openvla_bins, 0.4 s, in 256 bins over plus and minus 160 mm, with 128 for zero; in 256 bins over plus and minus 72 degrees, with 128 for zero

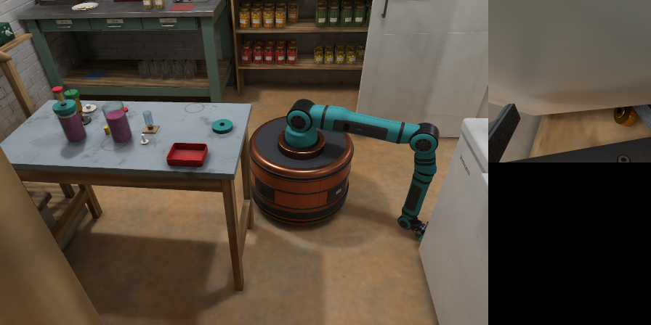R 1061 439 1943, 67 52 -53, -48 85 24, 110. Base. Camera 1674, -6 -78 -62

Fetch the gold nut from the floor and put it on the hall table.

144 122 135 128 128 128 254 128 128 128
